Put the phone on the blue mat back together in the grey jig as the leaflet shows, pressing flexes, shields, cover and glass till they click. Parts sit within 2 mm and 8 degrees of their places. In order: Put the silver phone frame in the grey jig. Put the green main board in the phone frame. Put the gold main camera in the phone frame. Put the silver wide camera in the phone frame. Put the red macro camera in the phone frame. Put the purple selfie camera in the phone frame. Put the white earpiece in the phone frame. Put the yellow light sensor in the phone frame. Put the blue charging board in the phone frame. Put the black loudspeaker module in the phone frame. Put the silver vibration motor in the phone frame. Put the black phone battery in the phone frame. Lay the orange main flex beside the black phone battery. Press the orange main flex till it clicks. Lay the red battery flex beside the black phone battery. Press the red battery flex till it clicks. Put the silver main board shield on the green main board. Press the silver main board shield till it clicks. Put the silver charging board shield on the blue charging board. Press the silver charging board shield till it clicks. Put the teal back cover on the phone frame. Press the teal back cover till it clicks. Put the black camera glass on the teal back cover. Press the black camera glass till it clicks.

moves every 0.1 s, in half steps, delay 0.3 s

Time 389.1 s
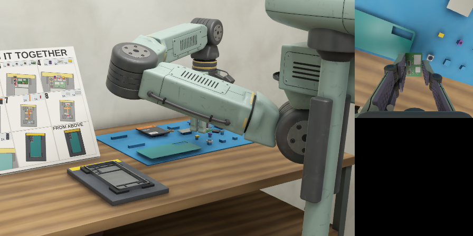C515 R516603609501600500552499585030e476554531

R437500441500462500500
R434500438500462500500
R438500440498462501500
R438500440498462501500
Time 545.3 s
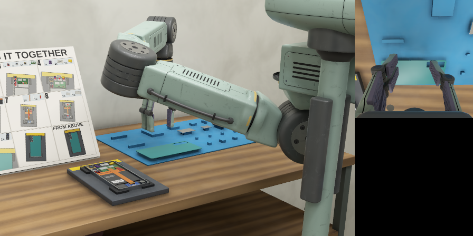C515 R490603612500600500581500559059e475551521

R548508585
R542512574
R532518559
R523522546503498500500
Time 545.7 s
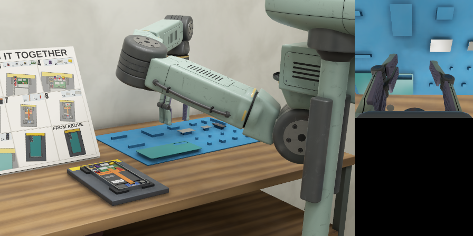C515 R501604632500600499580500560059e480551542

R514524525
R506522510
R500514503
hold
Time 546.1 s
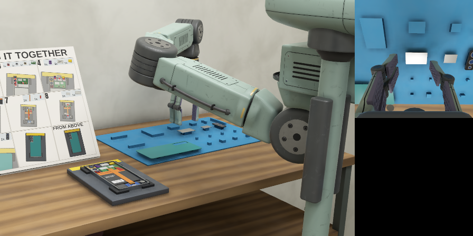C515 R507608643500600499580500560059e486553555

R500500500
hold
hold
hold
R500510497
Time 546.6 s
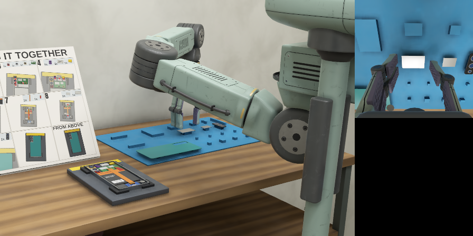C515 R508610644500600500580500560059e486555557

R500520497
R500522497
R502516499
R500508500
hold
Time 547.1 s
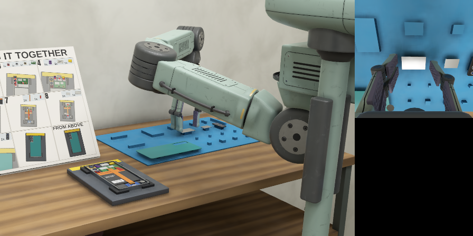C515 R508613644500600500580500560059e485556556

R500500500
R502500499500500500485
hold
hold
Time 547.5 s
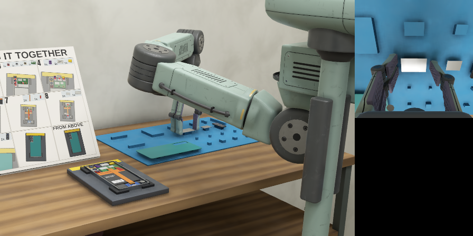C515 R508614644500600500580500560059e485557556

hold
hold
hold
R499486498500500500496
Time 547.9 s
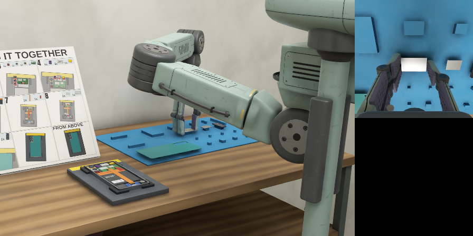C515 R508614644500600500580500560047e485557556

R496472495
R488460479
R477458457500502500500
R464464433
R456474414
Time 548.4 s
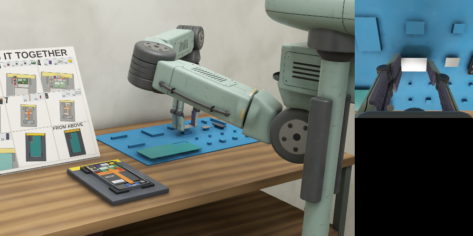C515 R507610643500600500580500560047e485556556

R451484405
R448492405497502500500
R449498406
R450500404
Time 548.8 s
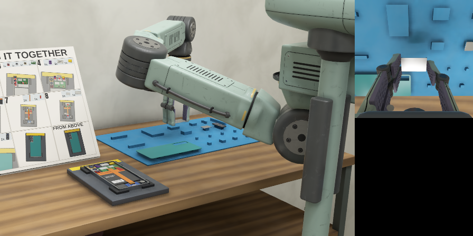C515 R499603628500600501580500560047e480552542

R451500405
R450500404e496502399
R448500405499502498500e501502399
R449500406
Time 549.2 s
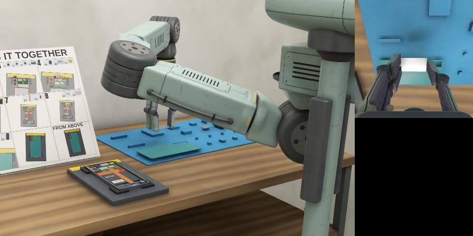C515 R489603608500600500581500559047e475552521

R449502406
R449502406498502501500
R449504406
R452506410
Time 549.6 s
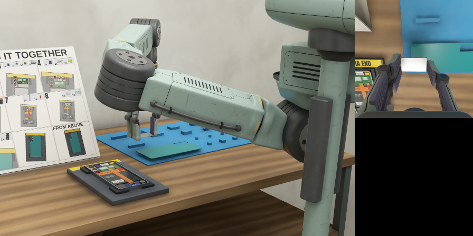C515 R478603587501600501581499558047e475553500

R457510418
R463512429
R471518444
R478522458500502500500
